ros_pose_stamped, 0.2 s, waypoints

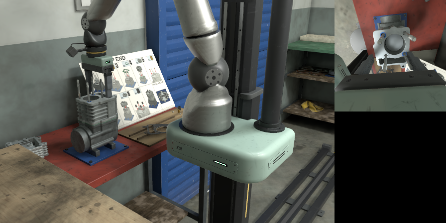R 154 -360 956, -1 -1 -100, 0 -100 1, 86. Base. Camera 806 510 1273, -71 -62 -35, -65 76 -1
pose: {position: {x: 0.1541, y: -0.3597, z: 0.9558}, orientation: {x: 1.000, y: -0.002, z: -0.003, w: 0.003}}
gripper: {position: 0.0864}
base: {forward: 0.0000, left: 0.0000, turn_left: 0.000}

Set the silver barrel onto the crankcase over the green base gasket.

pose: {position: {x: 0.1400, y: -0.3587, z: 0.9538}, orientation: {x: 1.000, y: 0.001, z: -0.010, w: -0.015}}
gripper: {position: 0.0464}
base: {forward: 0.0008, left: -0.0002, turn_left: 0.000}
